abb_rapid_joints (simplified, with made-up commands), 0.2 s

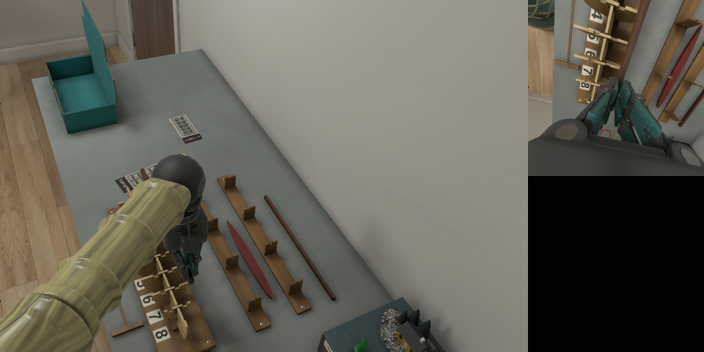R joints 133 69 41 113 99 76 -43, 646 -448 145, 3 0 -100, 98 -18 2, 7. Torso joints 585. Camera 374 -966 948, 47 55 -69, 80 -60 8
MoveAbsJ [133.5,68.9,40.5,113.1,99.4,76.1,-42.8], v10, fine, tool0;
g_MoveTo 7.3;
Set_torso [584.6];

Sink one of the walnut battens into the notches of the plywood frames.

MoveAbsJ [134.6,71.6,39.6,113.8,98.5,77.8,-44.1], v150, fine, tool0;
g_MoveTo 0.0;
